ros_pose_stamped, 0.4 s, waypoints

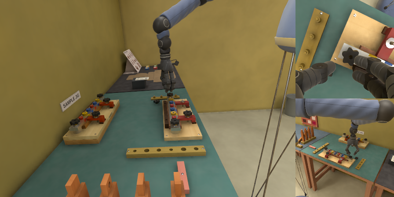R 607 -385 111, 0 -1 -100, -47 88 0, 32, tips 0 -29 176, 15 27 177, -15 26 177. Camera 511 585 426, 21 -91 -36, -98 -19 -9
pose: {position: {x: 0.6067, y: -0.3855, z: 0.1114}, orientation: {x: 0.241, y: -0.970, z: 0.003, w: 0.002}}
gripper: {position: 0.0324}
thumb: {thumb_x: 0.0000, thumb_y: -0.0286, thumb_z: 0.1756}
index: {index_x: 0.0152, index_y: 0.0268, index_z: 0.1773}
middle: {middle_x: -0.0152, middle_y: 0.0258, middle_z: 0.1771}

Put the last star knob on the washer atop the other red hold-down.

pose: {position: {x: 0.6739, y: -0.4023, z: 0.0813}, orientation: {x: 0.171, y: -0.985, z: -0.001, w: 0.002}}
gripper: {position: 0.0369}
thumb: {thumb_x: 0.0000, thumb_y: -0.0301, thumb_z: 0.1767}
index: {index_x: 0.0152, index_y: 0.0283, index_z: 0.1778}
middle: {middle_x: -0.0152, middle_y: 0.0289, middle_z: 0.1781}
